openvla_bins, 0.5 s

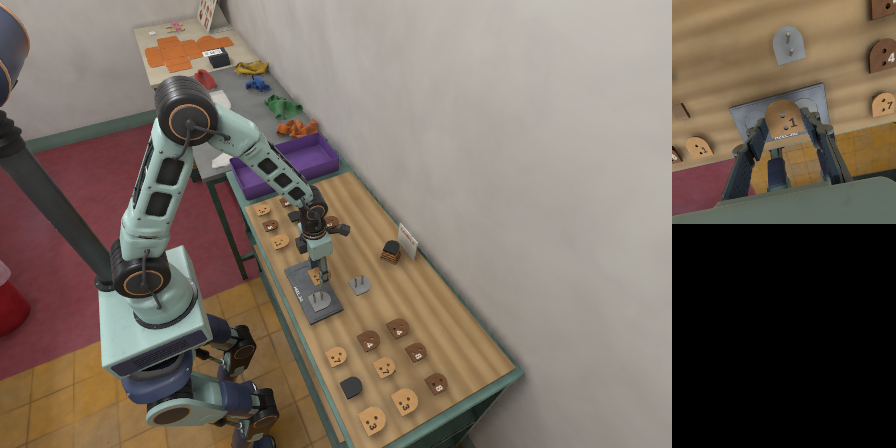R -50 141 1077, 3 68 74, 44 65 -62, 58. Base. Camera 995, -3 -68 -73

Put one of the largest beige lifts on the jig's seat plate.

135 148 108 127 128 128 89 128 128 128
